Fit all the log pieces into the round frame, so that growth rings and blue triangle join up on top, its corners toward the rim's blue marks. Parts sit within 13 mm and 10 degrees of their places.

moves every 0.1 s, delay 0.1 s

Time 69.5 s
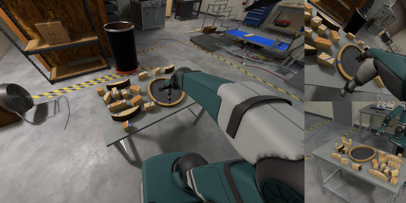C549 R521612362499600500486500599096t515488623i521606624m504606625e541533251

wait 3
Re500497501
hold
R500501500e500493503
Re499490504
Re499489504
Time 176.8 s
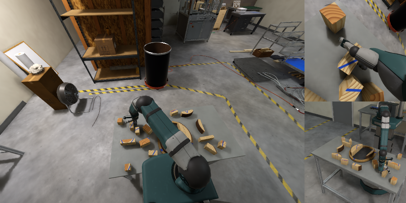C549 R456736370506580440492560579000t604558570i522552576m505552580e489605336

Rt503497497
hold
hold
R501496500t500500499
R501490500
R503481502t499502499
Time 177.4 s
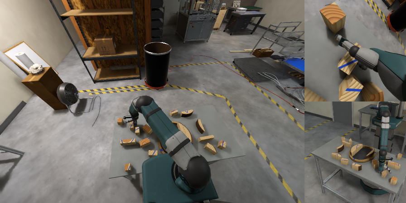C549 R456735370506580440492560579000t608553566i522552576m505552580e490605336

R505473504500501500500t499503500
R506470507500502500500t499503500
R507472508500502500500t499503499
R506480508500502500500t500501499
R505489507500502500500
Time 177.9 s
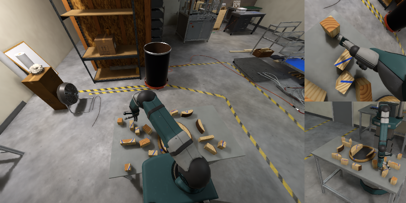C549 R459722373505580440494560580000t607556566i522551576m505552580e493593336

R504495505t500500499
hold
R500499501
Rt499501500
Rt499502500
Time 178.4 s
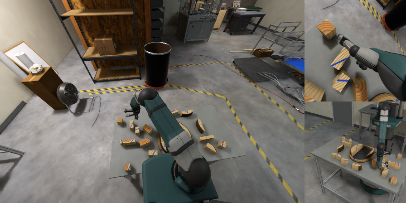C549 R460719375503580440495560580000t606557565i522551576m505552580e494591336

hold
R500500498t500503497
R498503488500498500500
R496507479500496500500
R495514476500496500500t500501498
R495521479500496500500
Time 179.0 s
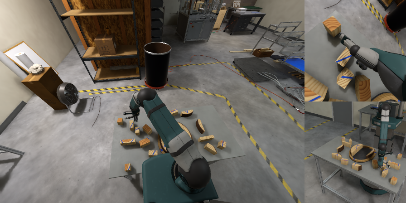C549 R459721369506580440492560580000t606560562i522551576m505552580e493591335

R498528488
R500529496
R500523500
R500515500t500501499
R500507500500500500500
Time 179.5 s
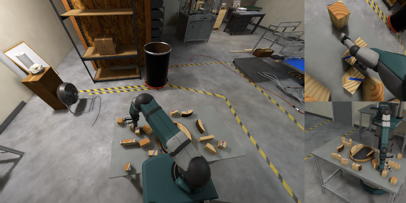C549 R458734365508580440490560579000t606561560i522551576m505552580e489600335

hold
Rt500500499
hold
Rt492503513
Rt480513517
Rt479514515
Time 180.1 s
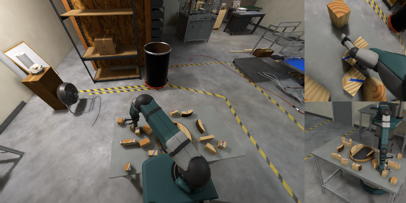C549 R458735365508580440490560579000t602563566i522551576m505552580e489601335

Rt478514509
Rt476512506
Rt478510502
Rt479509499
Rt477510496
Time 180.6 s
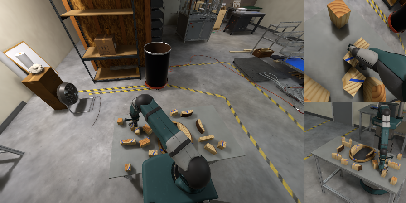C549 R458735365508580440490560579000t573580580i523552576m505552580e489601335

Rt478510495
Rt478510494
hold
Rt482508497
hold
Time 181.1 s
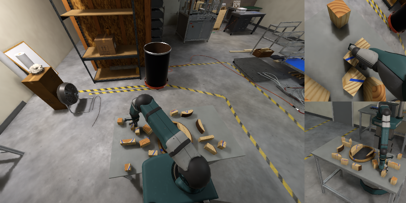C549 R458735365508580440490560579000t571582577i523552576m505552580e489601335

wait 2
R500499500
R500494500t487506498
R500487500t488506498
R500474500
R501461500
R501454500
